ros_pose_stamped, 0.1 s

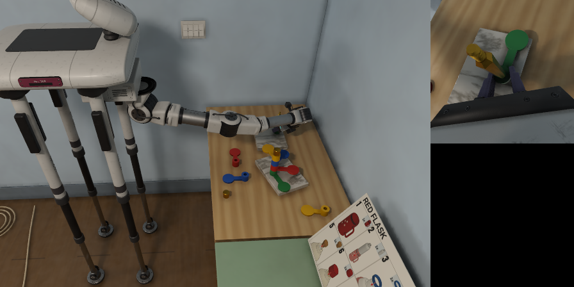R 865 162 50, -34 55 -76, 86 50 -2, 30. Base. Camera 466 -1173 1124, 5 75 -65, 100 -6 0
pose: {position: {x: 0.8651, y: 0.1620, z: 0.0496}, orientation: {x: -0.470, y: -0.812, z: -0.166, w: 0.304}}
gripper: {position: 0.0301}
base: {forward: 0.0000, left: 0.0000, turn_left: 0.000}

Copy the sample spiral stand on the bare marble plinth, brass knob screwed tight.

pose: {position: {x: 0.8650, y: 0.1621, z: 0.0474}, orientation: {x: -0.469, y: -0.812, z: -0.166, w: 0.304}}
gripper: {position: 0.0002}
base: {forward: -0.0001, left: -0.0002, turn_left: 0.000}
